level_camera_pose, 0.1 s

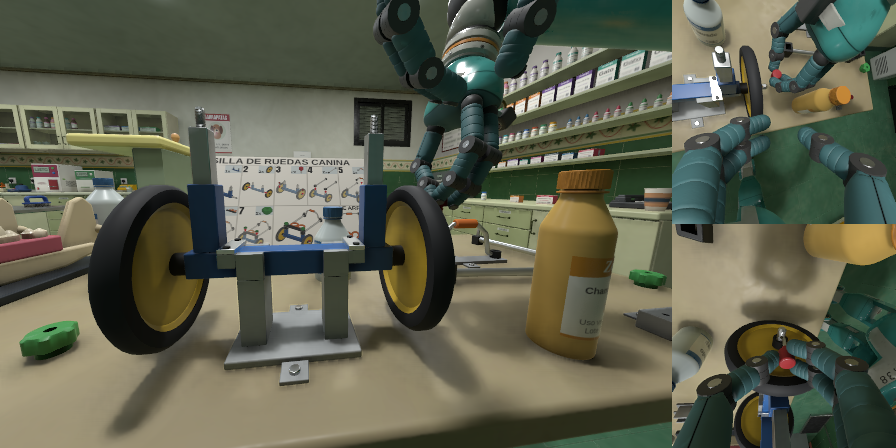R 119 3 261, -23 96 -18, 34 -10 -93, 6, tips 0 -12 145, 12 11 146, -12 13 147. L 94 -82 164, 34 86 38, 94 -33 -9, 26, tips 0 22 145, 12 -21 146, -12 -21 146. Base. Head -8 9. Camera 1075, 0 15 99, 100 0 0
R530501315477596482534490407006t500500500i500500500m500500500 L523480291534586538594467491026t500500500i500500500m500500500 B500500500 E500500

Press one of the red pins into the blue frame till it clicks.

R529501314477595481534490407000t500508497i500495498m500492497 L523479291534586538594467491027
